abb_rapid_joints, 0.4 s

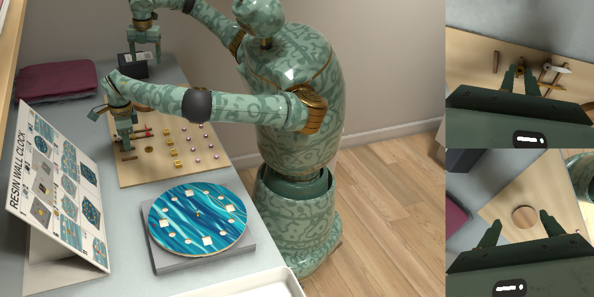R joints 146 62 -102 108 -115 129 -66, 503 -321 163, 1 0 -100, -92 40 -1, 80. L joints 125 2 -108 61 142 -100 87, 634 4 33, -1 1 -100, 1 -100 -1, 21. Torso joints 127. Base. Camera 676 1110 820, -25 -76 -60, -95 31 1
T_ROB_R: MoveAbsJ [145.5,62.0,-102.0,107.7,-115.2,128.8,-66.3], vmax, fine, tool0;
T_ROB_R: g_MoveTo 80.0;
T_ROB_L: MoveAbsJ [124.6,1.7,-107.7,60.9,141.7,-100.0,86.6], vmax, fine, tool0;
T_ROB_L: g_MoveTo 20.8;
Set_torso [127.2];
Set_base [0.0,0.0,0.0];

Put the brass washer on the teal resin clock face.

T_ROB_R: MoveAbsJ [145.5,61.9,-102.0,107.7,-115.2,128.8,-66.2], vmax, fine, tool0;
T_ROB_L: MoveAbsJ [131.7,6.2,-105.6,64.0,149.1,-107.8,89.2], vmax, fine, tool0;
T_ROB_L: g_MoveTo 0.5;
Set_base [0.0,-0.1,0.0];
